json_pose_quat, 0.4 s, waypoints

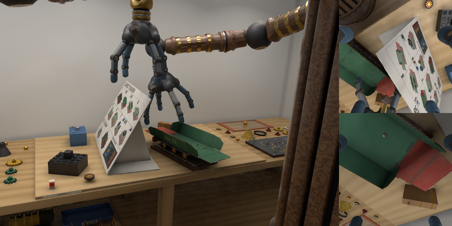R 655 118 167, 0 -27 -96, 100 3 -1, 195, tips 0 -107 179, 107 0 179, 0 107 179, -107 0 179. L 492 307 348, 0 0 -100, -26 97 0, 174, tips 0 97 179, 97 0 179, 0 -97 179, -97 0 179. Base. Camera -449 611 479, 88 -39 -25, -39 -92 5
{"right": {"position": [0.655, 0.118, 0.167], "rotation": [0.093, 0.691, 0.710, -0.098], "gripper": 0.195, "thumb": [0.000, -0.107, 0.179], "index": [0.107, 0.000, 0.179], "middle": [0.000, 0.107, 0.179], "ring": [-0.107, 0.000, 0.179]}, "left": {"position": [0.492, 0.307, 0.348], "rotation": [0.001, -0.132, 0.991, -0.001], "gripper": 0.174, "thumb": [0.000, 0.097, 0.179], "index": [0.097, 0.000, 0.179], "middle": [0.000, -0.097, 0.179], "ring": [-0.097, 0.000, 0.179]}, "base": [0.000, 0.000, 0.000]}

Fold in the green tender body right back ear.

{"right": {"position": [0.662, 0.118, 0.127], "rotation": [0.099, 0.699, 0.701, -0.100], "thumb": [0.000, -0.108, 0.178], "index": [0.108, -0.001, 0.179]}, "left": {"position": [0.492, 0.305, 0.348], "gripper": 0.175, "ring": [-0.098, 0.000, 0.179]}}
